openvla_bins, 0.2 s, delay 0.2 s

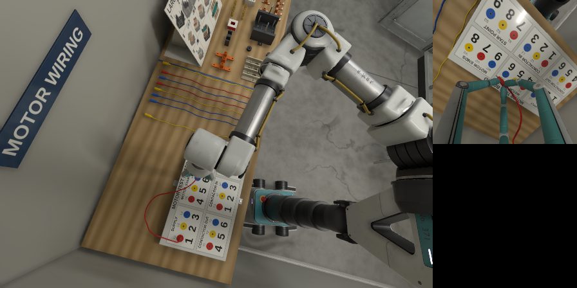R -67 106 704, -14 32 94, -11 93 -34, 10, tips 0 -20 200, 7 1 197, -7 1 197. Base. Camera 847, 12 -24 -96

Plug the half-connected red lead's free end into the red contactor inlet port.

151 155 118 93 123 116 13 128 128 128 128 128 128 128 128 128 128 128 128
